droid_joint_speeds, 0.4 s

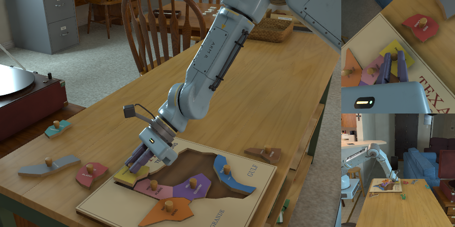R joints 20 55 33 111 105 22 2, 613 164 50, 40 67 -63, 86 -51 1, 14. Torso joints 516. Base. Camera 205 698 530, 44 -77 -47, -87 -49 0

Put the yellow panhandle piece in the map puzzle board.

[-0.03, 0.02, -0.04, 0.00, 0.05, 0.04, -0.07, 1.00, 0.000, 0.000, 0.000, 0.000]
